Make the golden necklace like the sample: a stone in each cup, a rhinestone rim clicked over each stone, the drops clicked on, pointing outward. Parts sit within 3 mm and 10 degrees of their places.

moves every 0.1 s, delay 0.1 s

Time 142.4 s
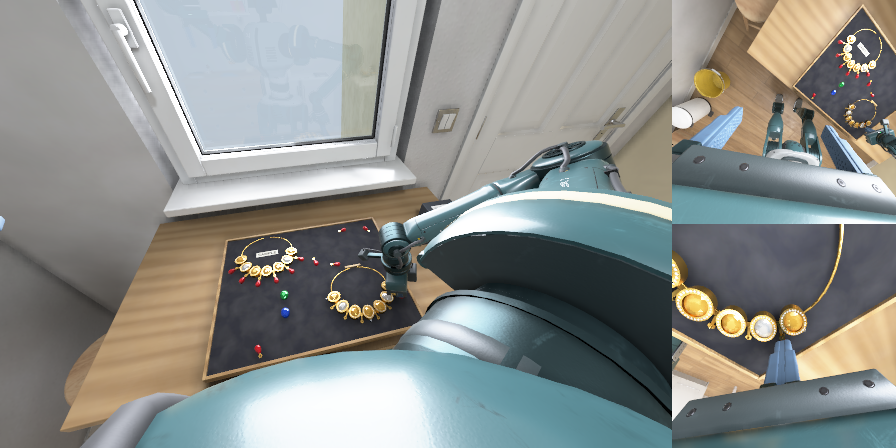C543 R544643329524597494525500597000e593546328 L414535276501600500578499563110e390492207 E461544

R501512500e495502504
Re496504503
R501507500
R501500500
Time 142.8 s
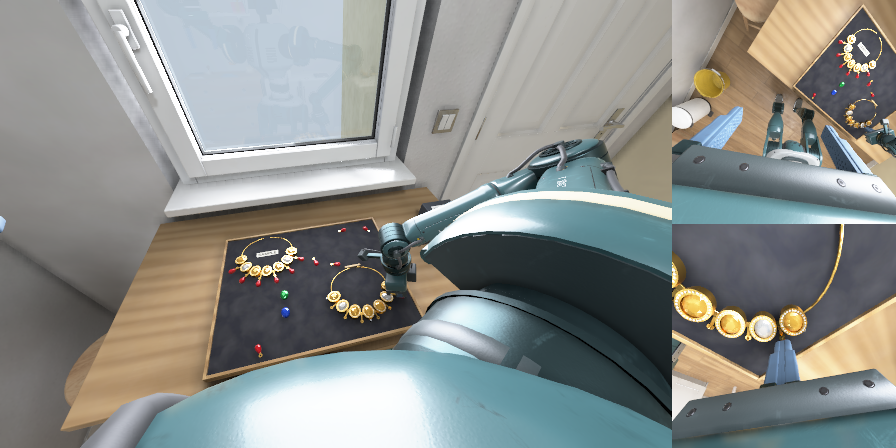C543 R544643329524597494525499597000e592545329 L414535276501600500578499563110e390492207 E461544

R501496500
R500496500
hold
hold
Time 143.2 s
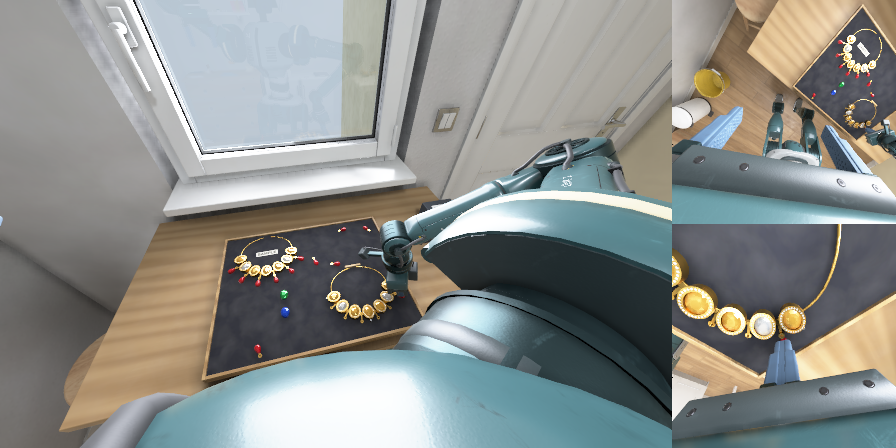C543 R544641329524597494525500597000e593545328 L414534276501600500578499563110e390492207 E461544

R500500500
R500498500500500500523
R500494500
R495491498500496501500
R486492496501489501500
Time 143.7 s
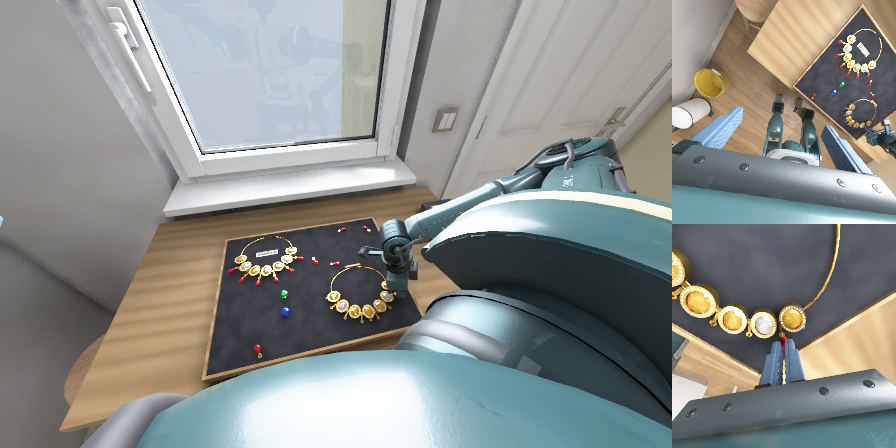C543 R544640329524597494525500597010e594544327 L414534276501600500578499563110e390492207 E461544

R470492491501478502500
R452493485500465503500
R440493481499456504500
R434494479498452505500e445518529
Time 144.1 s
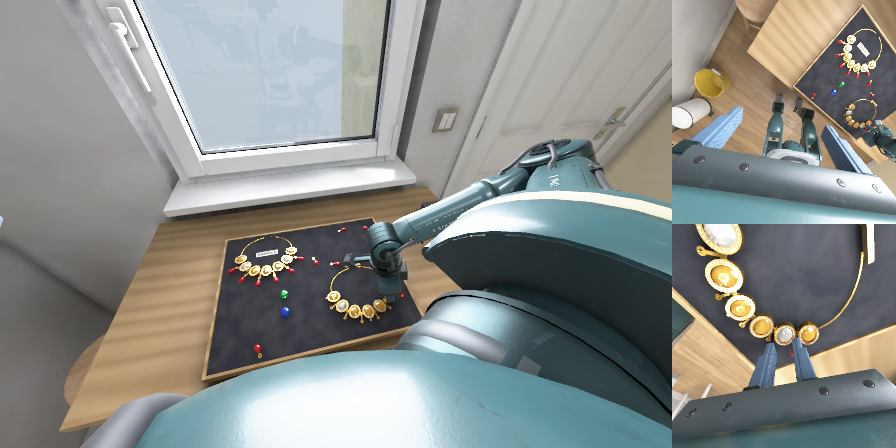C543 R533637325521598501494500600023e587548332 L414534276501600500578500563110e390492207 E461544

R434496478498452505500e439515526
R434497478497452504500e436512522
R434499477496452503500e434511516
R434500476496452503500e433507510
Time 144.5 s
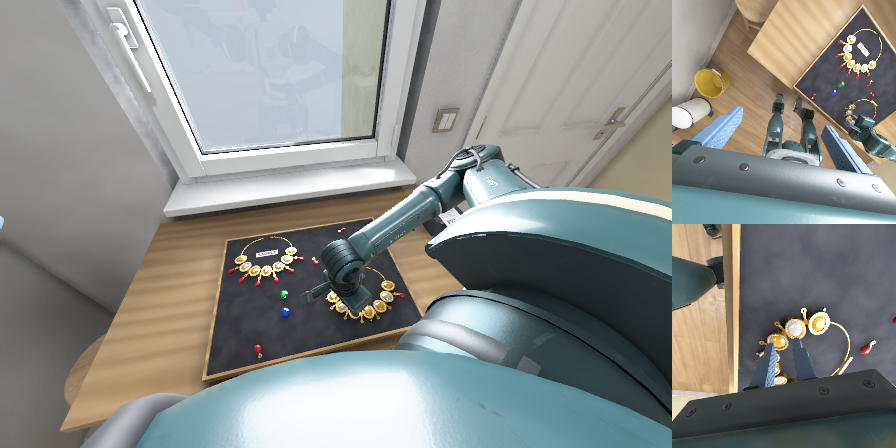C543 R505635316510599510431500572023e562555343 L414534276501600500578500563110e390492207 E461544

R434502476496451502500
R435504476495451501500
R436505475494452501500
R438506476495454500500
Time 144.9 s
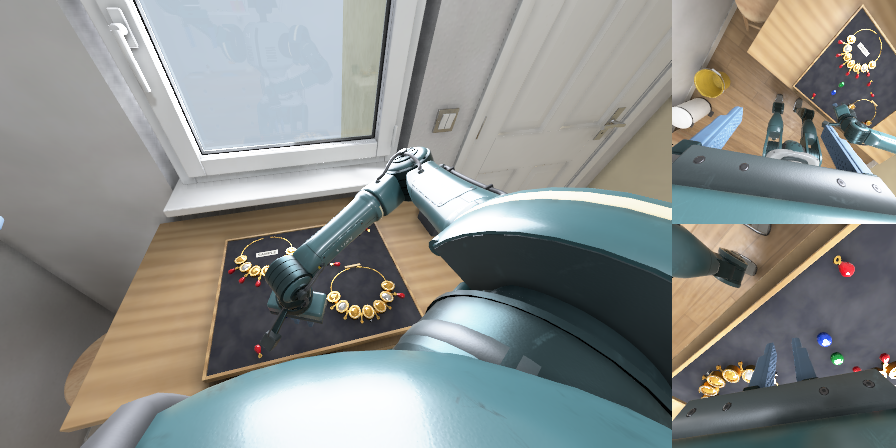C543 R478636306501600507401501510023e534557346 L414534276501600500578500563110e390492207 E461544

R447505480496460500500
R460504484497469499500
R475503490498480499500
R488501495499490500500
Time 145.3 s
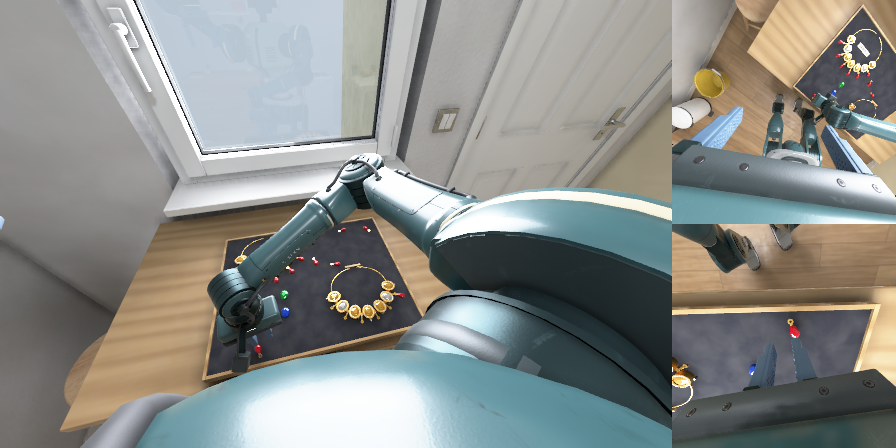C543 R456638297500600501411500454023e512558340 L414534276501600500578500563110e390492207 E461544

hold
R500500500
R500501501500500500500
hold
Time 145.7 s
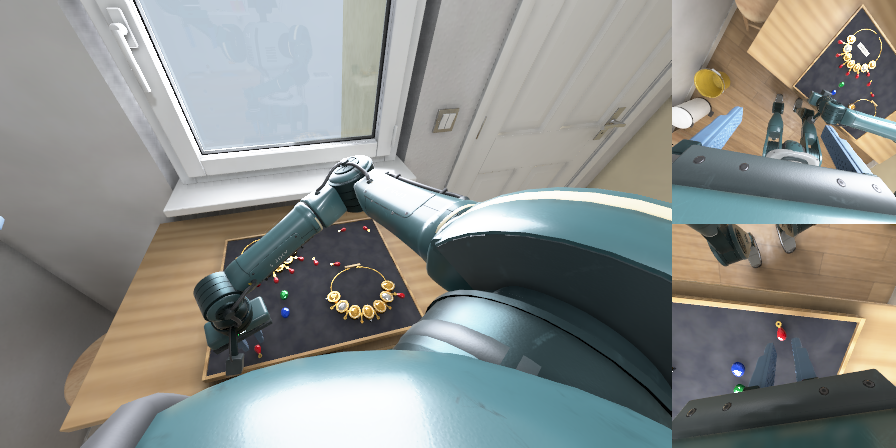C543 R452638296500600500416500446023e509558339 L414534276501600500578500563110e390492207 E461544

R501500500
hold
hold
hold
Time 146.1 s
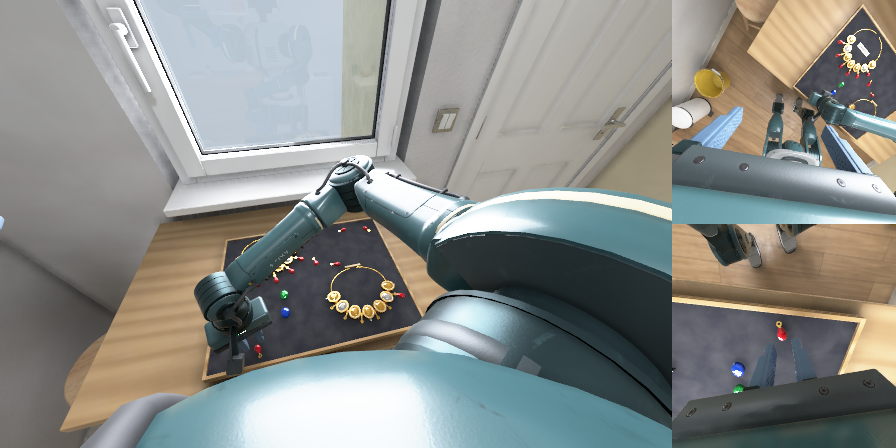C543 R453639296500600500416500446023e509558339 L414534276501600500578499563110e390492207 E461544

R503506496500499500500
R506512493
R505514493
R503511496
R501507498
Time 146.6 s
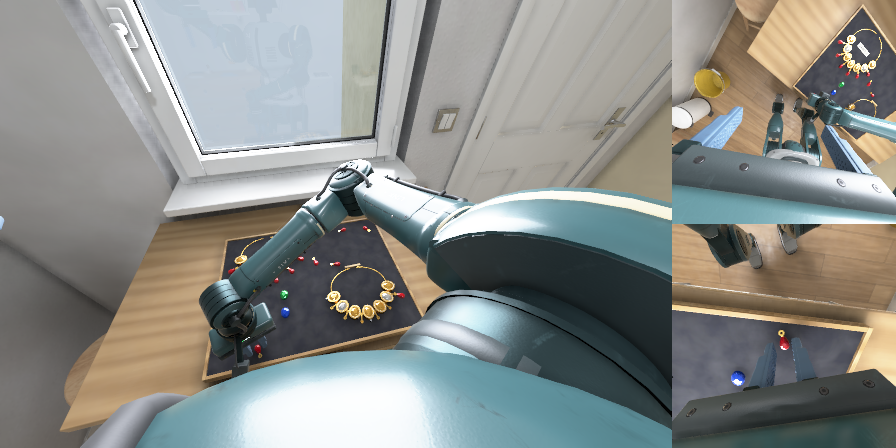C543 R454642294500600500416500446023e509560338 L414534276501600500578499563110e390492207 E461544

R500504500
hold
R500501500
hold
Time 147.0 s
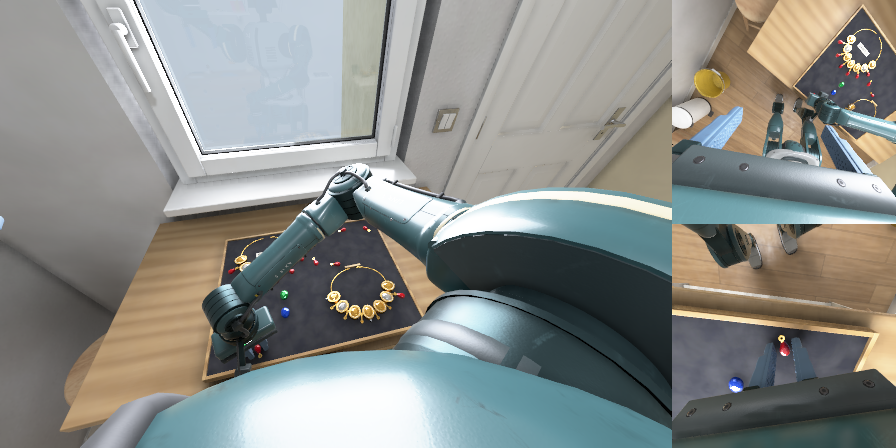C543 R454644294500600500416500446023e509561338 L414534276501600500578499563110e390492207 E461544

hold
R500500500500499500477
hold
hold
hold
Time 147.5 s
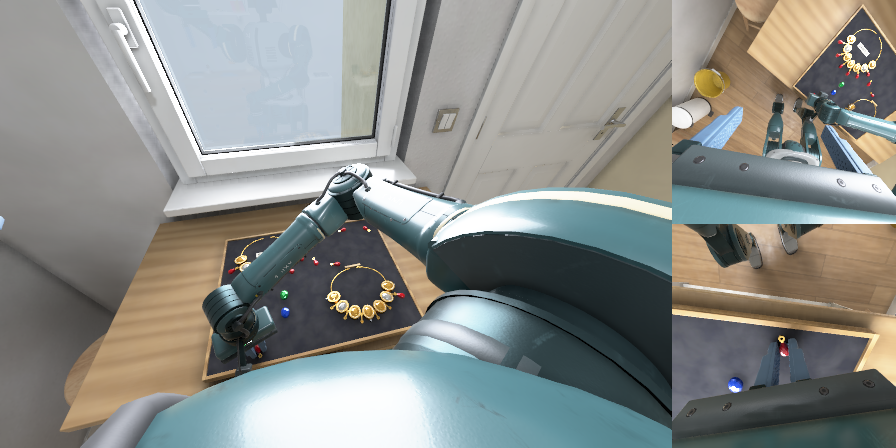C543 R455645294500600500417500445013e509561338 L414534276501600500578499563110e390492207 E461544

hold
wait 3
R500493500
R501486500500502500500
R508484502500508500500
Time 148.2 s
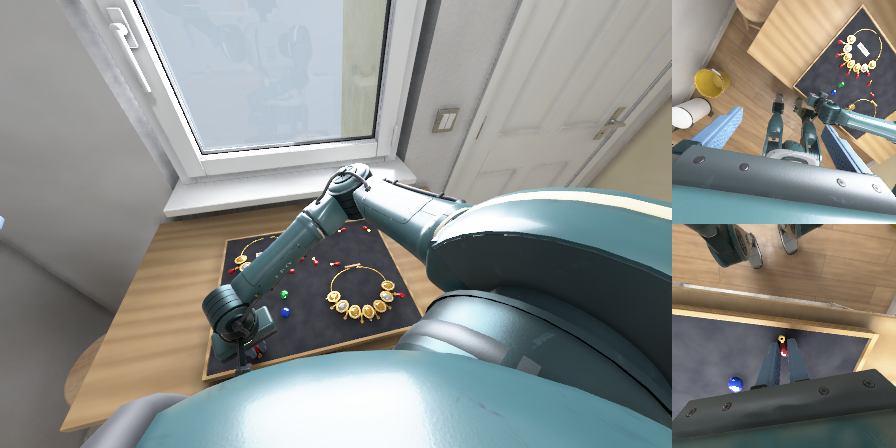C543 R455644293500600500417500445012e509561338 L414534276501600500578499563110e390492207 E461544

R517488505500516500500
R532490509500530500500
R544491512500542500500
R551493513499548500500
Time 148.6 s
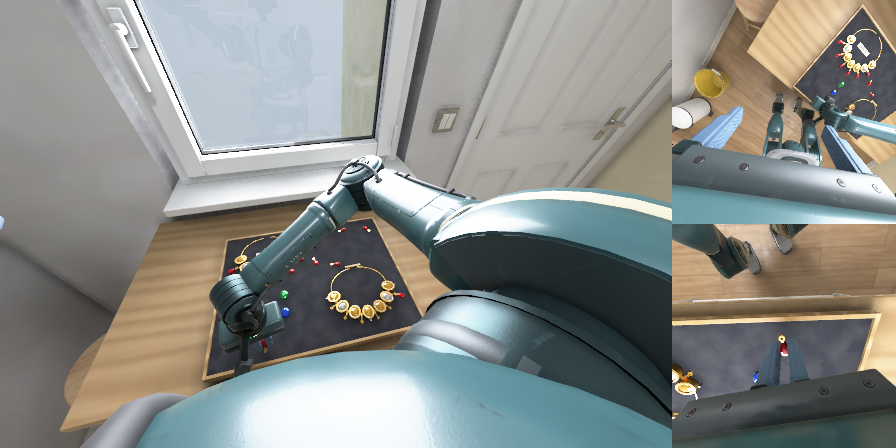C543 R462638296500600500406500466012e517559342 L414534276501600500578499563110e390492207 E461544

R553495514500550500500
R552497515500551500500
R552498514500551500500
R552499514500550500500e563496494
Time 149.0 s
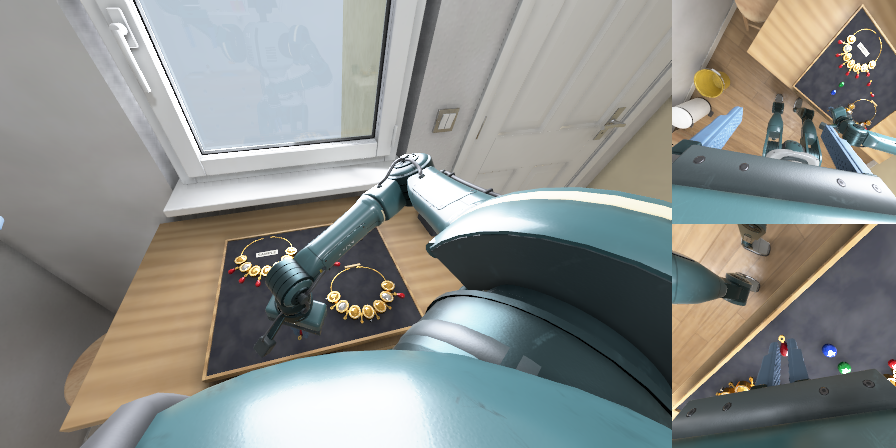C543 R483635301500600500407500536012e541560345 L414534276501600500578499563110e390492207 E461544

R553500514500550500500e564491489
R553501514500551500500e564487484
R553502514500550500500
R552504515500550500500
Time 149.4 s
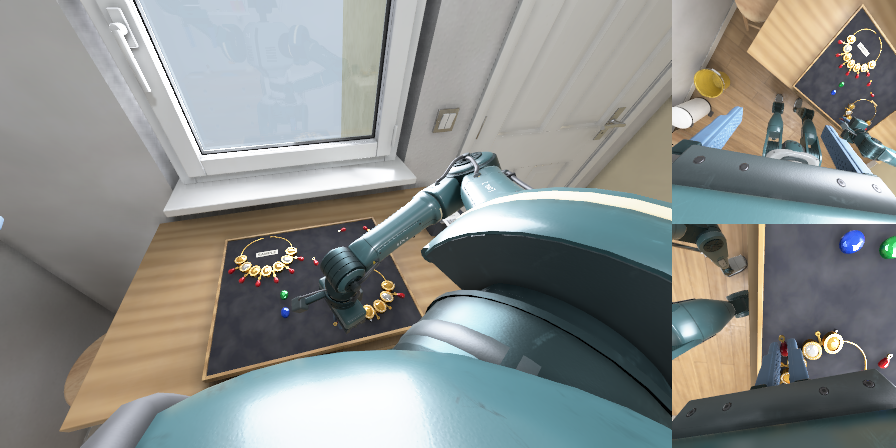C543 R505635307500600500455500589012e569556341 L414534276501600500578499563110e390492207 E461544

R552505515500550500500
R551505514500549500500
R548505513500546500500
R539504510500537500500
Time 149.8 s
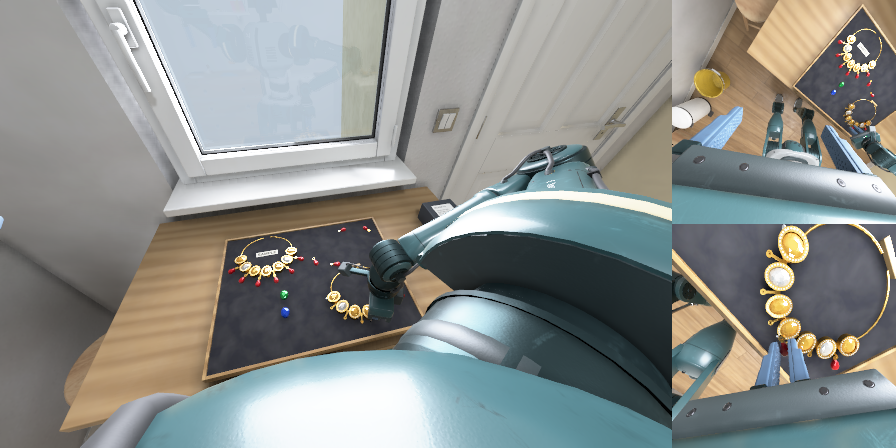C543 R527637313500600500526500597013e592547328 L414534276501600500578499563110e390492207 E461544

R528503507500526499500
R515502504500514499500
R506502502500506500500
hold
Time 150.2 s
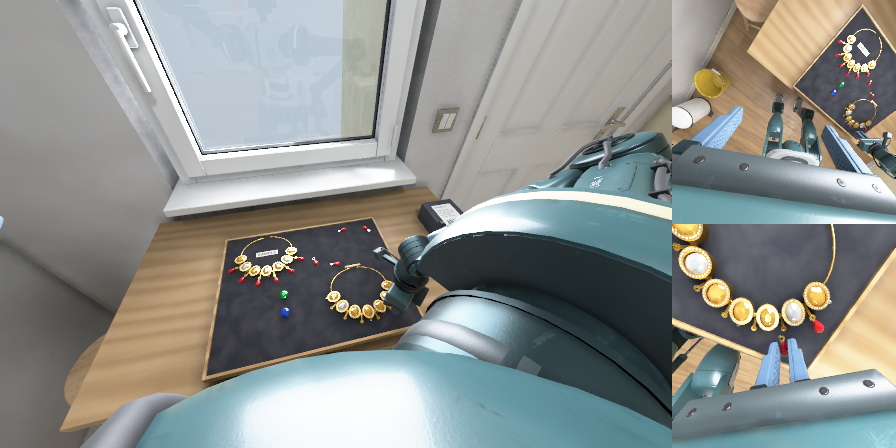C543 R539638317500600500562500578013e601540320 L414534276501600500578499563110e390492207 E461544

hold
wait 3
R499505501
R498510502
R498511502
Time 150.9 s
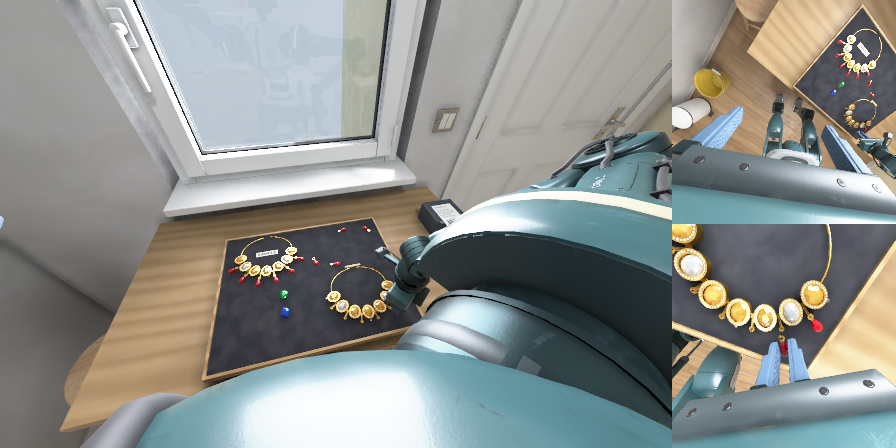C543 R539639317500600500563500578013e600540321 L414534276501600500578499563110e390492207 E461544

R498508502
R499505501
R500504500
R501504500
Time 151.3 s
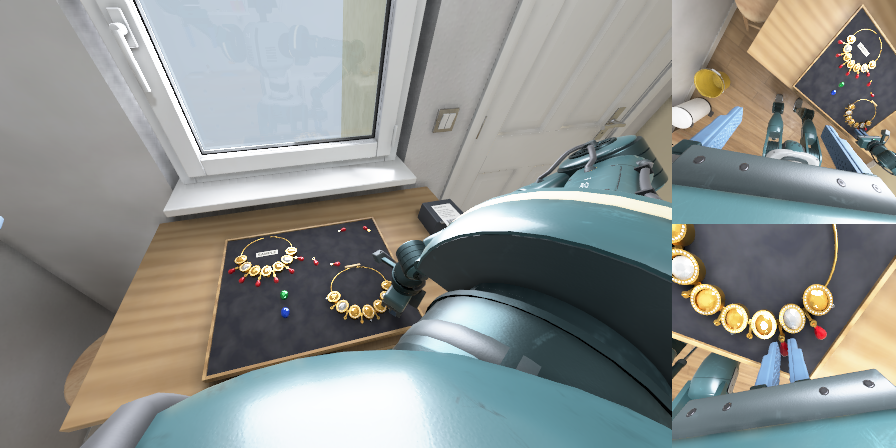C543 R539643317500600500563500578013e599542322 L414534276501600500578499563110e390492207 E461544

R500504500
hold
hold
hold
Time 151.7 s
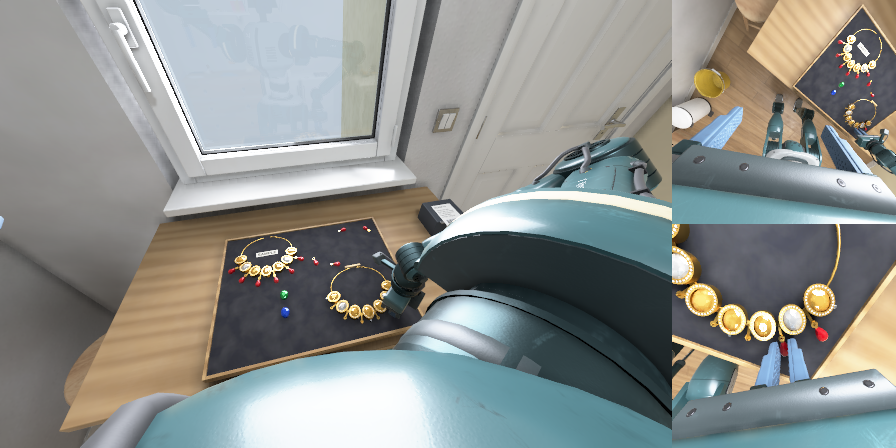C543 R539644317500600500563500578013e598543323 L414534276501600500578499563110e390492207 E461544

R500500500500500500510
R500500500500500500507
hold
hold
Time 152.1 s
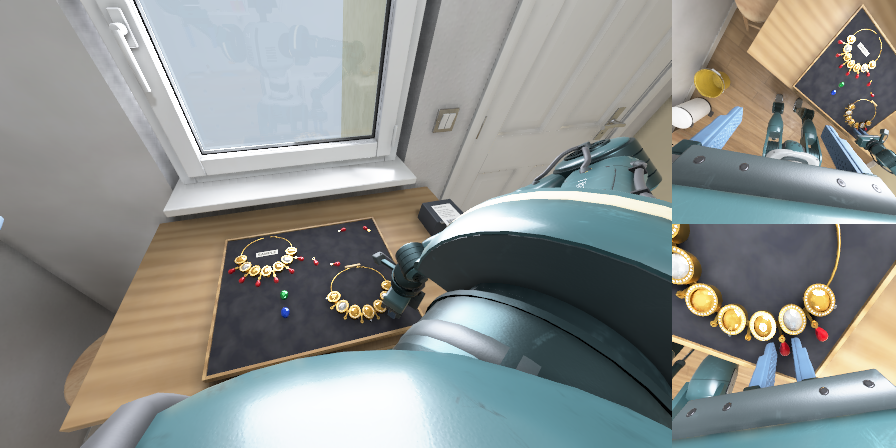C543 R539644317500600500563500578020e598543323 L414534276501600500578499563110e390492207 E461544

hold
R500496500498500497500
R500492500495500494500
R500492500493500491500
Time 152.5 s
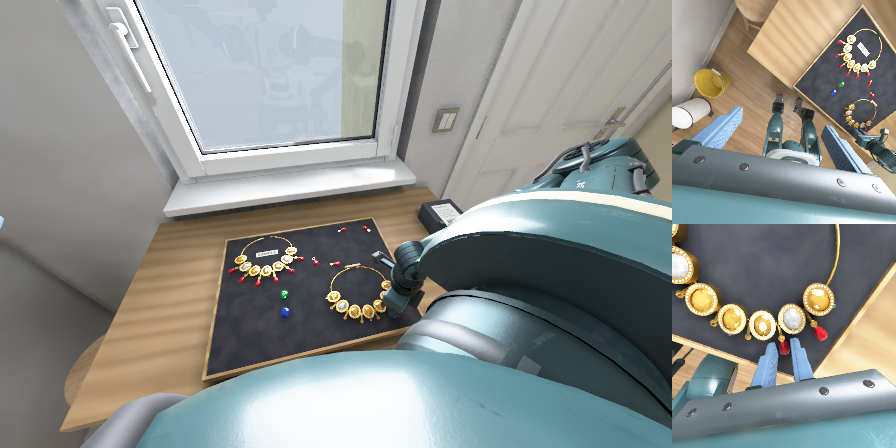C543 R539643317503600498563500578020e598543323 L414534276501600500578499563110e390492207 E461544

R500494499491500489500
R500497499491500490500
R500499500493500493500
R500500500497500496500
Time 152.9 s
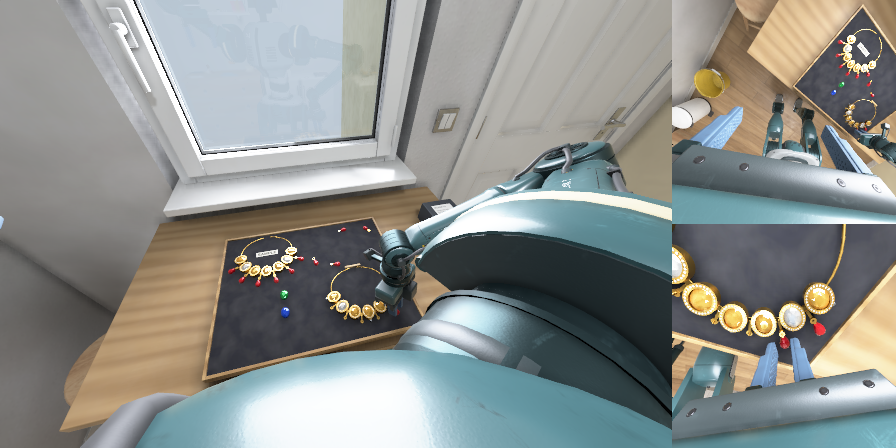C543 R539641317516598486563500578020e594546327 L414534276501600500578499563110e390492207 E461544

hold
hold
R500500500
R500500500500500500481
hold
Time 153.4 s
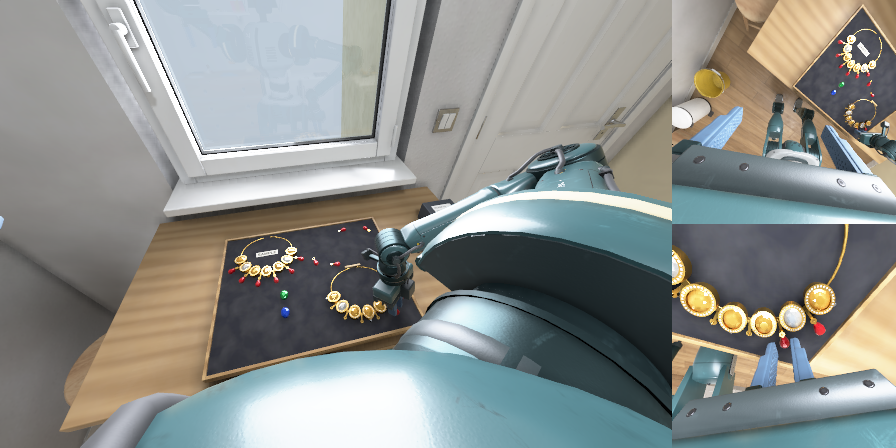C543 R539641317519597485563500578020e592547328 L414534276501600500578499563110e390492207 E461544

hold
hold
hold
R500502500
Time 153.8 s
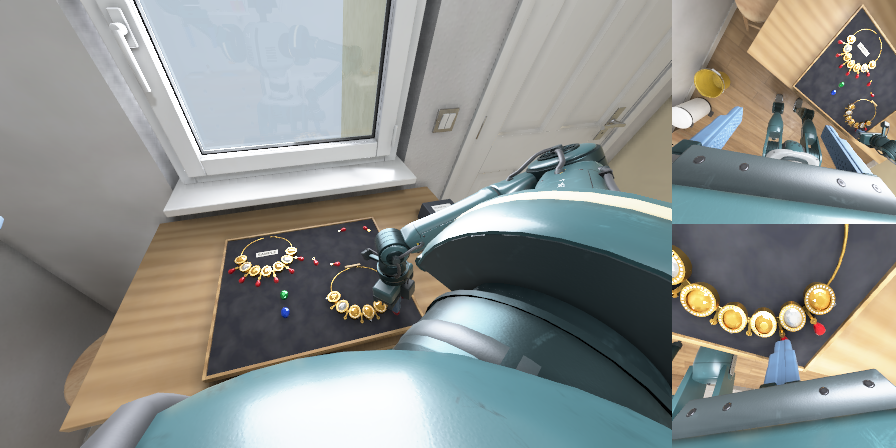C543 R539641317519597485563500578000e592547328 L414534276501600500578499563110e390492207 E461544

R500504500
R500508500
R500509500
R500509500
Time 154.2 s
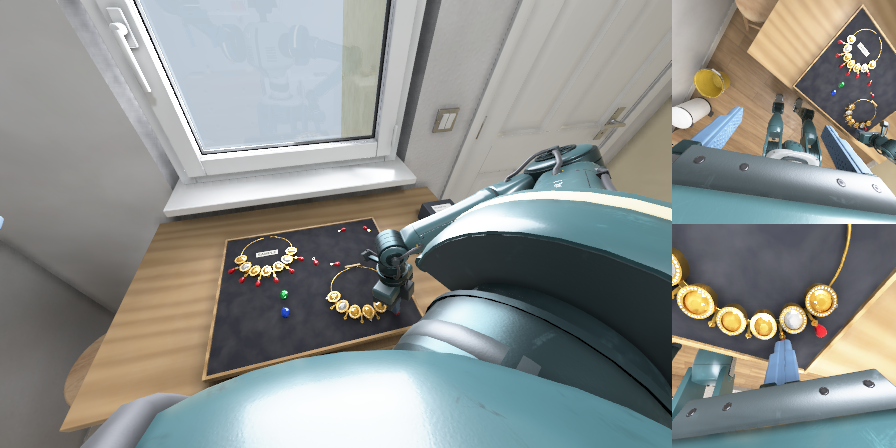C543 R539642317519597485563500578000e592548329 L414534276501600500578499563110e390492207 E461544

R500511500
R500512500
R500511500
R501504500
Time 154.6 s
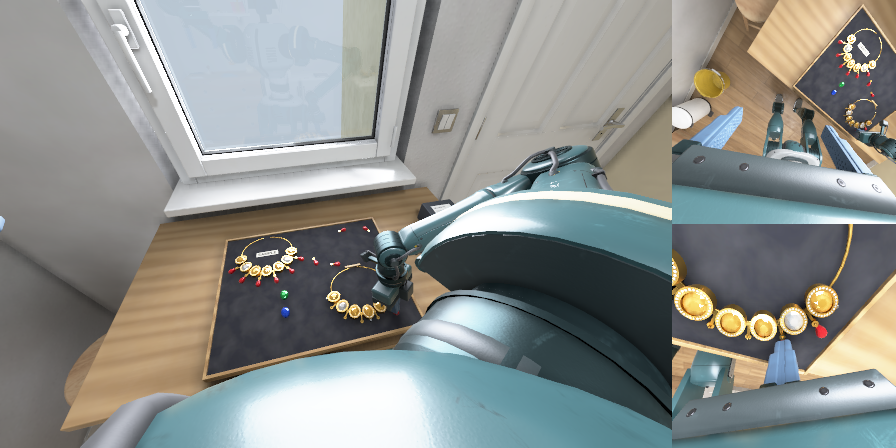C543 R539643318520597485563499578000e591548330 L414535277501600500578499563110e390492207 E461544

R501497500
R500496500
hold
hold
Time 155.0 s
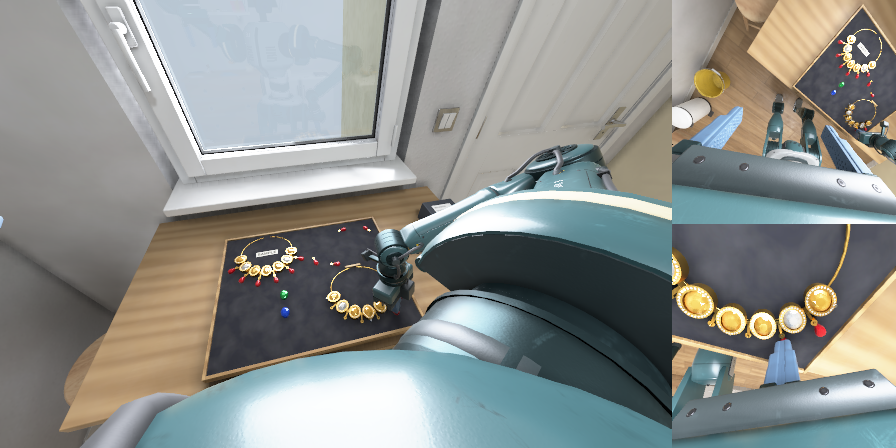C543 R539642317519597485563500578000e592548328 L414534276501600500578499563110e390492207 E461544

hold
R500496500500500500523
R500492502500499500500
R497490510500496501500
R492491521501492502500
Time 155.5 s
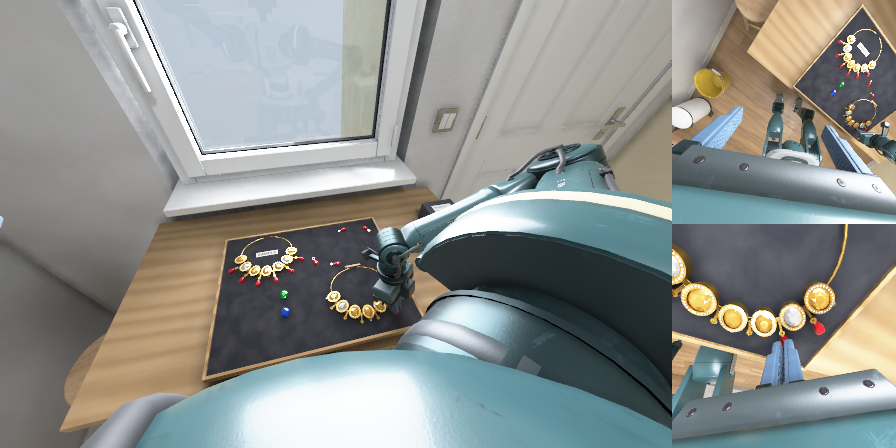C543 R539640317519597485562500578009e592547328 L414534276501600500578499563110e390492207 E461544

R485492538502484503500e491498508
R479492553502478504500
R475493562503474504500
R475495563502473505500
